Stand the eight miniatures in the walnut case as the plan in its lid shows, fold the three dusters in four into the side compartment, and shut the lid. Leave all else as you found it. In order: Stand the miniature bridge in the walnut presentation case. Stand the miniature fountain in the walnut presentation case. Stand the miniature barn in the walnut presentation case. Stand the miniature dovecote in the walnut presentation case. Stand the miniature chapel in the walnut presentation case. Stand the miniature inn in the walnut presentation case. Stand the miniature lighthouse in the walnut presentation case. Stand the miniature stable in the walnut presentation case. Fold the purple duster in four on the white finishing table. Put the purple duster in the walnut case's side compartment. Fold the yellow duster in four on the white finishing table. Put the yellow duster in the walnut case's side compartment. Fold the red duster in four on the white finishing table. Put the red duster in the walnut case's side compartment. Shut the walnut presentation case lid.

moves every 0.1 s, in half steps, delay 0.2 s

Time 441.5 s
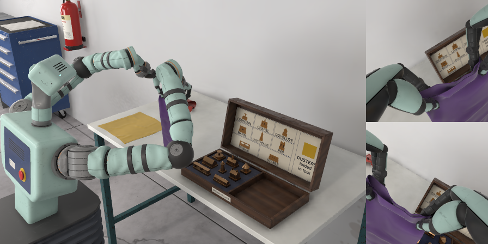C525 R495644607481594530576495565000t512533605i517542605m503542606e491652520 L479644624526594478424506435000t512470605i518458605m502460606e393626661

R508494475 L508496475
R506494478e499508490 L504496478
R503496484 L501496484
R501498488 L501496490
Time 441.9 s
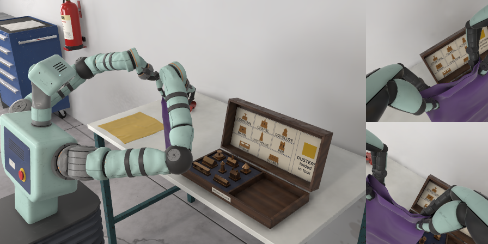C525 R498644600481594530576495565000t512533605i517542605m503542606e491653515 L482644618526594478424506435000t512470605i518458605m502460606e396625656

R499496492 L501496494
hold
hold
hold
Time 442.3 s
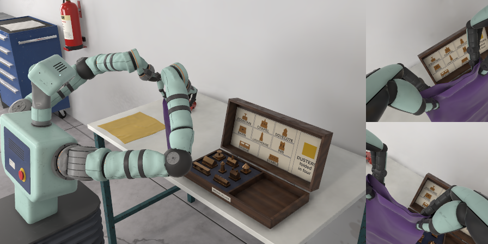C525 R499644598481594530576495565000t512533605i517542605m503542606e490653514 L483644616526594478424506435000t512470605i518458605m502460605e397625655

hold
R496496502
R494496501 L492496501
R494496501
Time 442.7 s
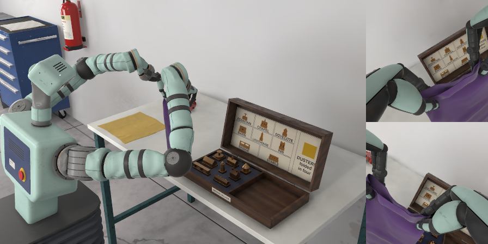C525 R499644598481594530576495565000t512533605i517542605m503542606e490653514 L483644616526594478424506435000t512470605i518458605m502460605e397625655

hold
hold
hold
hold
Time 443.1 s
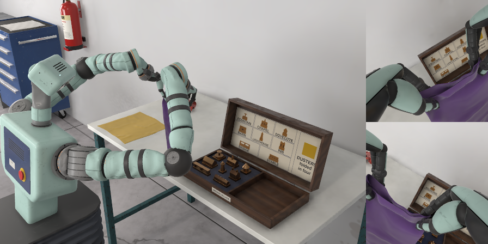C525 R498644598481594530576495565000t512533605i517542605m503542606e490653514 L483644616526594478424506435000t512470605i518458605m502460605e396624655

hold
hold
B500497500
B502489500
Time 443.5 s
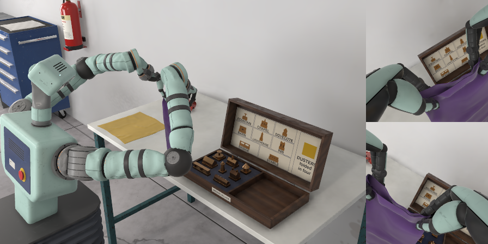C525 R498644598481594530576495565000t512533605i517542605m503542606e490653514 L483644616526594478424506435000t512470605i518458605m502460605e396624655

B505479500
B508468499
B510458499
B512450499
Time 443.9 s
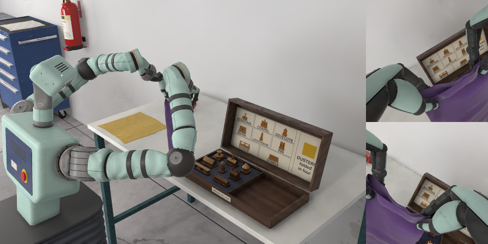C525 R504643594482594529576495565000t512533605i517542605m503542606e497653509 L489643612527594478424506435000t512470605i518458605m502460605e404625650

B514445499
B515440499
B515437499
B515436498
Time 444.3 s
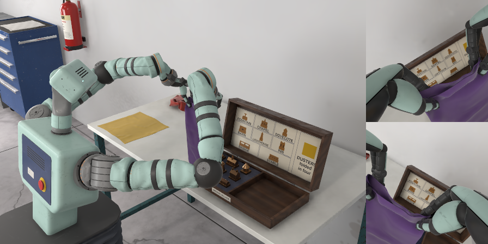C525 R526644578481594530576495564000t512533605i517542605m503542606e517653494 L510644596526594478424506435000t512470605i518458605m502460605e424625636

B515437498
Rm501491495 B514441499
R494496503 B513445499
L491496505 B512452499
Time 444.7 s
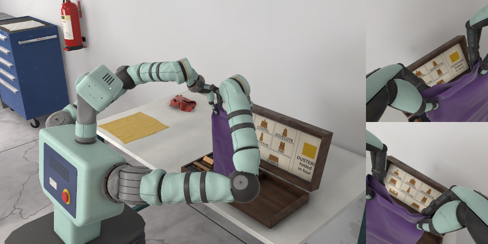C525 R549644560481594530577495564000t512533605i517542605m504542606e540653477 L534644579526594478424506436000t512470605i518458605m502460605e447624619

B510461499
B507470499
B505480500
B502491500
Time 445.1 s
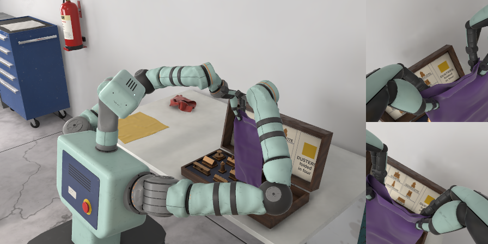C525 R564644550481594530577495564000t513533605i518542605m507542606e555653467 L549644568526594478423506436000t512470605i518458605m502460605e462624609

hold
hold
hold
hold
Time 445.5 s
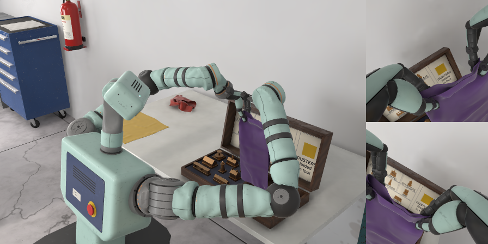C525 R565644549482594530577495564000t513533605i518542605m507542606e557653465 L550644567526594478423506436000t512470605i518458605m502460605e464624608

hold
hold
hold
hold
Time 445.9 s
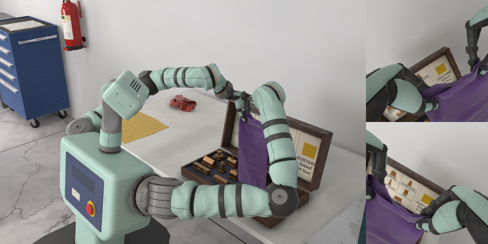C525 R566644548481594530577495564000t513533605i518542605m507542606e556653465 L551644566526594478423506436000t512470605i518458605m502460605e464625607

hold
hold
hold
hold
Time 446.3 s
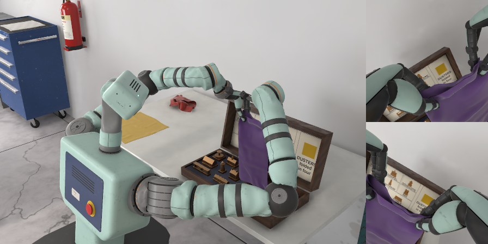C525 R565644549481594530577495564000t513533605i518542605m507542606e556653465 L550644567526594478423506436000t512470605i518458605m502460605e464625607

hold
hold
hold
hold
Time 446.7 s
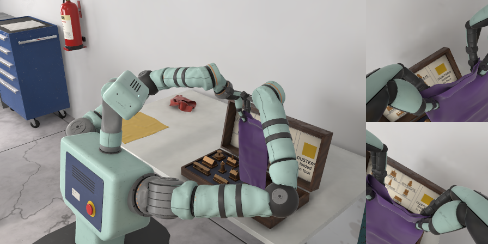C525 R566644549481594530577495564000t513533605i518542605m507542606e556653465 L550644567526594478423506436000t512470605i518458605m502460605e464625607

hold
hold
hold
hold
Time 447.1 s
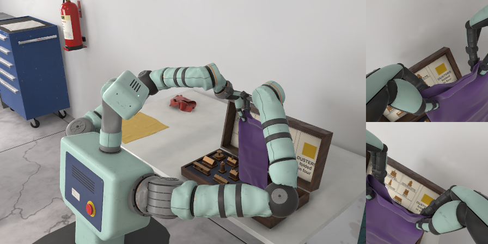C525 R566644549481594530577495564000t513533605i518542605m507542606e556653465 L550644567526594478423506436000t512470605i518458605m502460605e464625607

hold
hold
hold
hold
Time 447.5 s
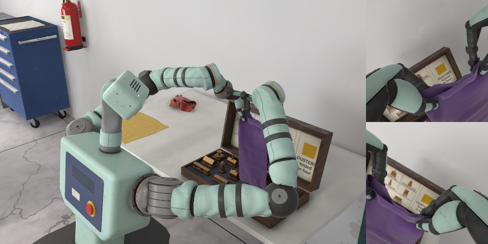C525 R566644549481594530577495564000t513533605i518542605m507542606e556653465 L550644567526594478423506436000t512470605i518458605m502460605e464625607

hold
hold
hold
hold
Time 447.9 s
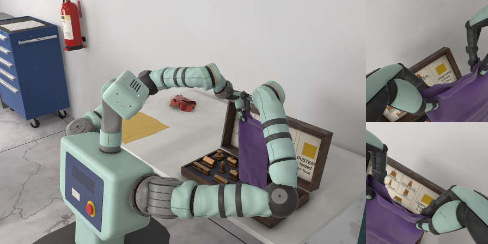C525 R566644549481594530577495564000t513533605i518542605m507542606e556653465 L550644567526594478423506436000t512470605i518458605m502460605e464625607

hold
R496502502 L496502502
R496506502 L496506502
R496512504 L496512504
R495518506 L493518505
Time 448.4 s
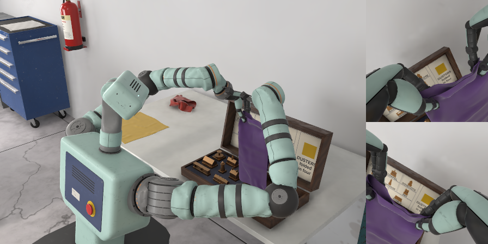C525 R566645549482594530577495564000t513533605i518542605m507542606e557654465 L550645567526594478423506436000t512470605i518458605m502460605e464625607

R493522507 L493524507498500502500
R493526507498498500500 L493526509
R493528509 L491528507498498500500
R493530509 L491530507
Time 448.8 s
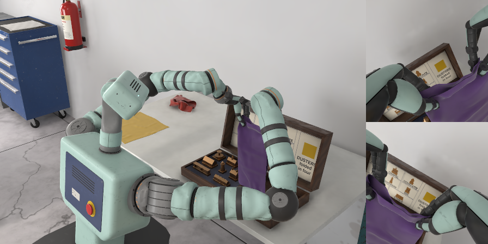C525 R565650550481594529576495564000t513533605i518542605m507542606e557657464 L550650568525594477423505436000t512470605i518458605m502460605e464628610

R493530507498500502500 L493530509
R493530507498498502500 L495530510498500502500
R497528510e503528510 L497530510
R499528512498500502500e503526512 L497530510498500502500
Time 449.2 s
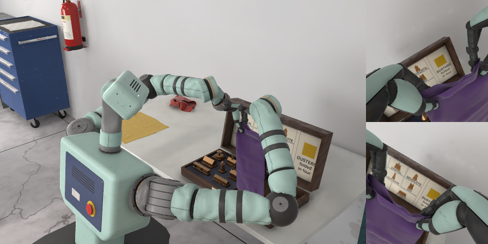C525 R564658552480594528576497565000t513533605i518542605m507542606e557661464 L549658570525594476424504435000t512470605i518458605m502460605e463631614

R501528512e503524514 L501528512498500504500
R503528512498500502500 L503528512498500504500
R507528513498500502500 L505528512498500502500
R509524515498500502500 L509524515498500502500
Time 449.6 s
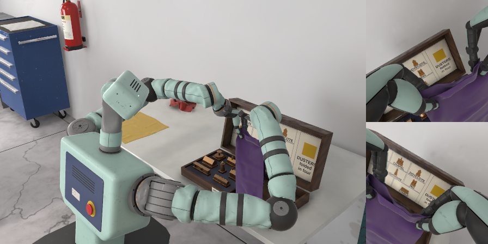C525 R565665555479594527576499565000t513533605i518542605m507542606e557666466 L550665573523594475424501435000t512470605i518458605m502460605e464636616

R513522515 L513522517
R515520517 L515520517
R515520517 L515520517
R515520517 L515520517
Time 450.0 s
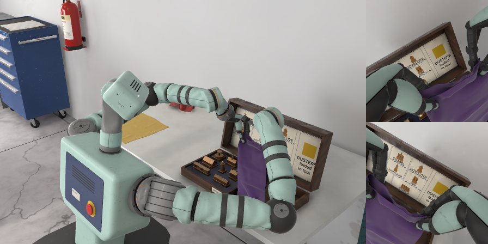C525 R569671558478594526576500565000t513533605i518542605m507542606e558670469 L553671576522594474424500435000t512470605i518458605m502460605e465640616

R517518516 L515520517
R517518516 L517518516
R515518517 L517518516
R515518517 L515520515
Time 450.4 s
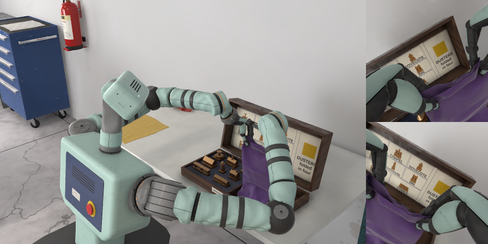C525 R573676562478594526576500565000t513533605i518542605m507542606e558674472 L557676580522594474424500435000t512470605i518458605m502460605e466645616

R513518515 L513518515
R511516513 L511514515
R509510511 L509510511
R507508507e497516516 L505508509
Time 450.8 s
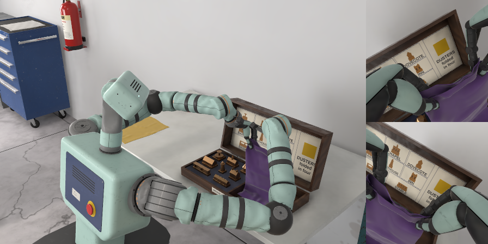C525 R576680565478594526576500565000t513533605i518542605m507542606e557677475 L561680583522594474424500435000t512470605i518458605m502460605e468648616

R503506506 L503506506
R502502504 L502502504
R500500502
L498498500
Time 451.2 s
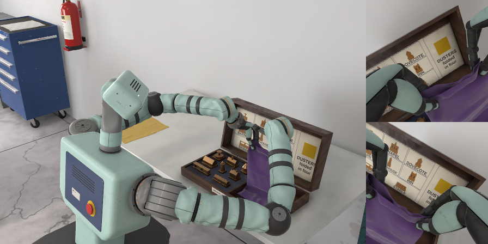C525 R578682566478594526576500565000t513533605i518542605m507542606e557679477 L563682585522594474424500435000t512470605i518458605m502460605e468650615

hold
hold
hold
hold
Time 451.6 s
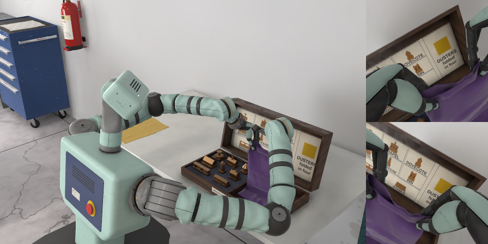C525 R578683567478594526576500565000t513533605i518542605m507542606e557679477 L563682585522594474424500435000t512470605i518458605m502460605e468650615

hold
R500498502 L498500502
R502502504 L501504506
R505508509 L505508509
R509512511 L509512511
R513516513 L511516513
R515520515 L513518515
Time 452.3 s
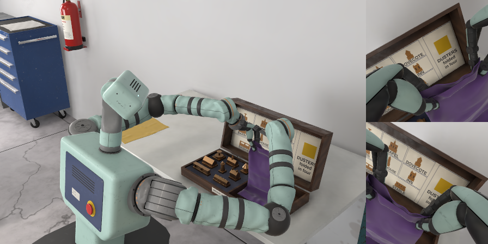C525 R580684568478594526576500565000t513533605i518542605m507542606e557680479 L564684586522594474424500435000t512470605i518458605m502460605e469652614

R515520515500500500500 L515520515
R515520515 L515522515500498500500
R515520515 L515520515
R517520516 L515520515
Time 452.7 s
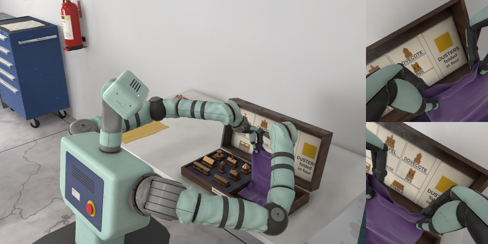C525 R584689571477594526576500565000t513533605i518542605m507542606e556683482 L568689589522594474424500435000t512470605i518458605m502460605e471655612

R515522515502500498500 L515522515502500496500
R515522513 L513524513
R513522513502500496500 L513522513502500496500
R513522513505500494500 L513522513502500496500
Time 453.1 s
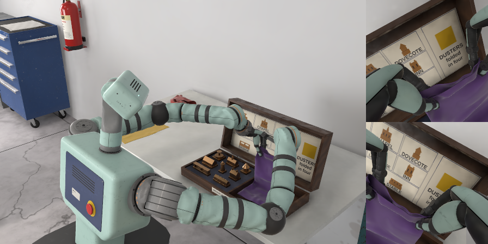C525 R588695575478594526576500565000t513533605i518542605m507542606e555686485 L572695593523594475424501435000t512470605i518458605m502460605e472659610

R513524513 L511524515502500496500
R511524513504500496500 L509526513505500494500
R503526506507500493500 L504526504507500493500
R494528497509502489500 L494528497509500491500
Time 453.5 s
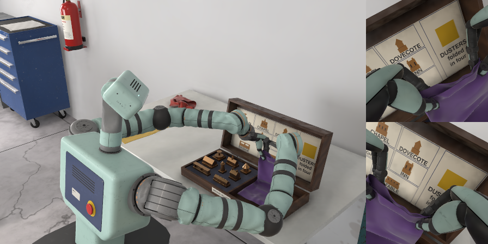C525 R592701578480594528575497566000t513533605i518542605m507542606e554689487 L576701596525594476424504435000t512470605i518458605m502460605e473663608

R485526489509502487500 L485526491509498487500
R477522484509500487500 L477522484509498487500
R474518482509500489500 L474520482509500489500
R474516482509500491500 L474516480509502491500e489510515
